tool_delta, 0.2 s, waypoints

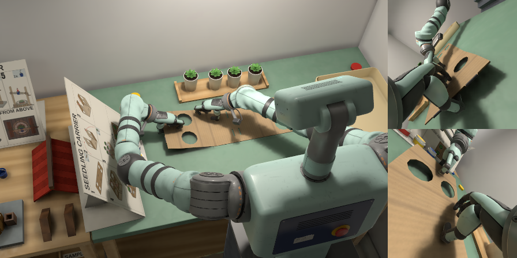R 60 1357 1041, -25 97 7, -93 -26 24, 23, tips 13 15 90, 13 64 92, 5 37 63. L -62 1341 965, 19 98 5, -96 19 -21, 23, tips 14 -15 90, 14 -64 92, 5 -37 62. Base. Camera 1363, 1 81 59, 100 -1 0

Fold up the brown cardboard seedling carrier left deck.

R499498506513500500500t500500500i500500500m500500500 L500495498484500499501t500501500i501501500m500500499 B500500500
